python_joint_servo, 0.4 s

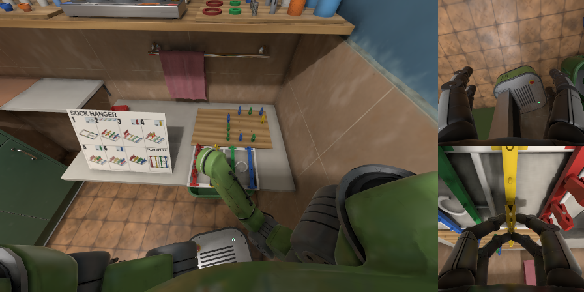R joints -34 -16 33 116 103 140 72, 442 -62 876, 50 -11 -86, 23 97 1, 12, tips 19 -14 146, 18 15 146, -18 6 143, -18 -6 143. L joints 90 -44 50 90 40 -118 105, 83 440 684, 0 0 -100, 91 -42 0, 126, tips 18 74 147, 18 -74 147, -18 -74 147, -18 74 147. Torso joints 637. Base. Head -12 54. Camera 103 -14 1474, 57 -12 -81, -20 -98 0
right.servo_j([-0.602, -0.280, 0.572, 2.024, 1.801, 2.438, 1.258])
right.gripper.move(0.012)
right.move_thumb(0.019, -0.014, 0.146)
right.move_index(0.018, 0.015, 0.146)
right.move_middle(-0.018, 0.006, 0.143)
right.move_ring(-0.018, -0.006, 0.143)
left.servo_j([1.564, -0.775, 0.874, 1.576, 0.700, -2.062, 1.838])
left.gripper.move(0.126)
left.move_thumb(0.018, 0.074, 0.147)
left.move_index(0.018, -0.074, 0.147)
left.move_middle(-0.018, -0.074, 0.147)
left.move_ring(-0.018, 0.074, 0.147)
torso.move(0.637)
base.move(0.000, 0.000, 0.000)
head.move(-0.202, 0.949)

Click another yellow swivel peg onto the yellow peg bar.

right.servo_j([-0.570, -0.295, 0.700, 1.983, 1.714, 2.557, 1.115])
right.gripper.move(0.020)
right.move_thumb(0.019, -0.019, 0.146)
right.move_index(0.018, 0.019, 0.146)
right.move_middle(-0.018, 0.011, 0.143)
right.move_ring(-0.018, -0.011, 0.144)
